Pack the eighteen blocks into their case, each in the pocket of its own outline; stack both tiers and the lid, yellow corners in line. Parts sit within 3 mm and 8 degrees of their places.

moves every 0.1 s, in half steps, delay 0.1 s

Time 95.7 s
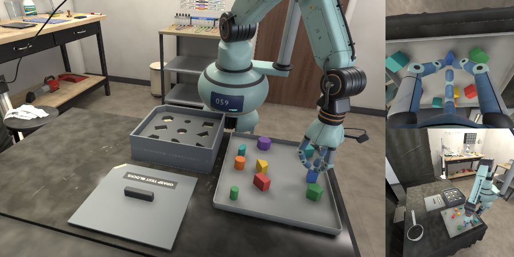C530 R591615394500600501424500435020t500481646i516509646m484509646e568490450

R500514498
R500528498
R500528500
R500520500
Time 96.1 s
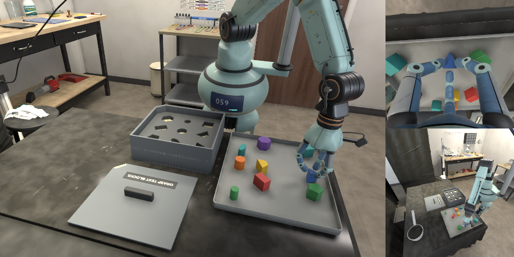C530 R591619394500600501424500435023t500481647i517510647m483510647e568492449

hold
R500504500
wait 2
Rt500505500i495498500m505498500
hold
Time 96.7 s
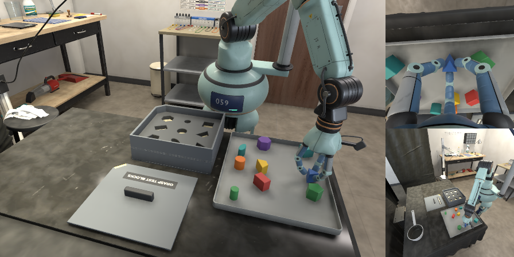C530 R591621394500600500424500435023t500481647i517510647m483510647e569494448

Rt500505500i495497500m505497500
Rt500505500m505497500
Rt500504498i495497497m505497497
Rt500507496i490494494m509495494
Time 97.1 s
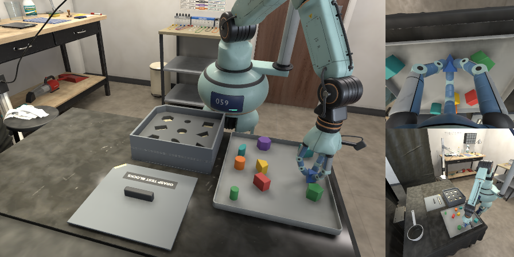C530 R591621394500600500424500435015t500485647i514508647m487508648e569494448

R500498500t500510494i487492492m512493492
R498488501
R493474502
R476456504t500509496
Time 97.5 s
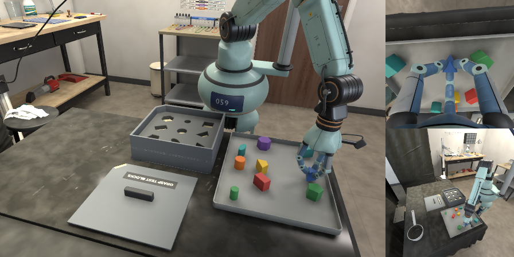C530 R590618394500600500424500435013t500486646i513508646m488507646e568492449

R456440509
R436436517
R423438519500498500500
R416442520
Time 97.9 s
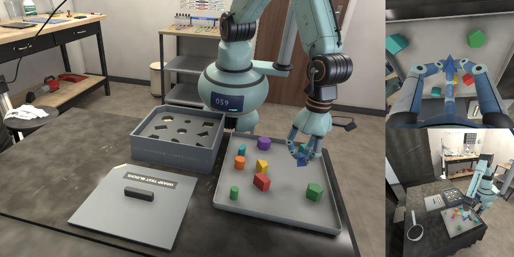C530 R580606396500600500424500435013t500486646i513508646m488507646e562483454

R416444520502498500500
R412452521
R407464524501498502500
R403480523
